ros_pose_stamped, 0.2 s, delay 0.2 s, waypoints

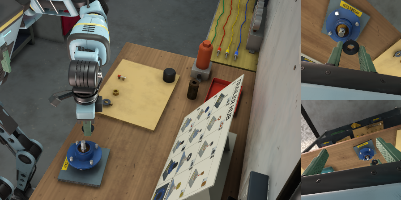R 285 -156 331, 0 0 -100, 0 100 0, 110. L 508 -64 161, 0 0 -100, -45 89 0, 36. Base. Camera 889 -693 992, -21 68 -70, 93 36 7
right_pose: {position: {x: 0.2854, y: -0.1560, z: 0.3313}, orientation: {x: 0.000, y: 1.000, z: 0.000, w: 0.001}}
right_gripper: {position: 0.1100}
left_pose: {position: {x: 0.5076, y: -0.0637, z: 0.1606}, orientation: {x: 0.230, y: -0.973, z: -0.002, w: 0.000}}
left_gripper: {position: 0.0362}
base: {forward: 0.0000, left: 0.0000, turn_left: 0.000}

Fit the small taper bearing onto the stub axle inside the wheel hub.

right_pose: {position: {x: 0.2853, y: -0.1557, z: 0.3307}, orientation: {x: 0.000, y: 1.000, z: 0.000, w: 0.000}}
left_pose: {position: {x: 0.5060, y: -0.0953, z: 0.1554}, orientation: {x: 0.229, y: -0.973, z: 0.001, w: -0.002}}
left_gripper: {position: 0.0288}
base: {forward: 0.0000, left: 0.0001, turn_left: 0.000}
